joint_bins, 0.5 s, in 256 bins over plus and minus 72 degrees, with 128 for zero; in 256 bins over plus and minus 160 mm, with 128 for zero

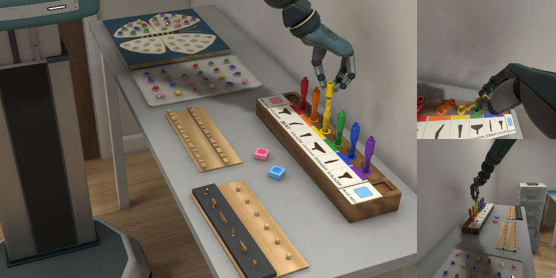R joints -59 62 71 8 1, 420 626 167, 1 3 -100, 52 85 3, 8, tips 15 34 124, 21 56 126, 4 59 125. Torso joints 776. Base. Camera 1365 3 747, -79 29 -55, 35 94 -1

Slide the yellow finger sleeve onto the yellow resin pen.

128 130 127 127 128 0 128 128 128 128 128 128 128 128 128 128 128 128 128
